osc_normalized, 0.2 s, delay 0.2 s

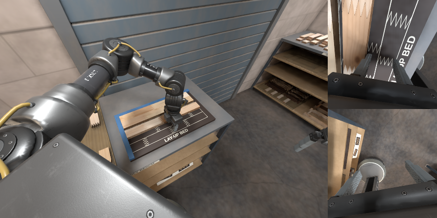R 506 -330 231, 0 0 -100, 0 -100 0, 110. L 502 195 44, 1 0 -100, -55 -84 0, 54. Base. Head 29 49. Camera 119 37 647, 58 32 -75, 48 -88 0

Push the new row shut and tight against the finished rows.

[0.000, 0.000, 0.000, 0.000, 0.000, 0.000, -1.00, 0.029, 0.039, 0.004, 0.000, 0.000, 0.000, 0.02, 0.000, 0.000, 0.000, 0.000, 0.000]
